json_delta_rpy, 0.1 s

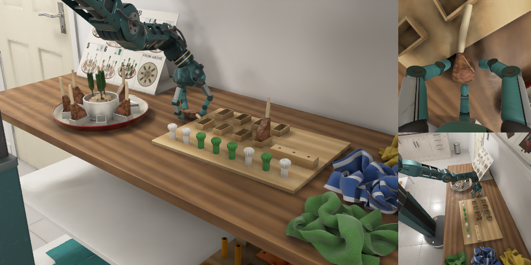R 616 116 882, 2 1 -100, -54 84 0, 64, tips 0 -40 152, 35 20 152, -35 20 152. Base. Camera -402 -833 1415, 68 61 -40, 66 -75 -1

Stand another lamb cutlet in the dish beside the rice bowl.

{"arm": {"thumb": {"thumb_x": 0.0, "thumb_y": -1.5, "thumb_z": 0.7}}}
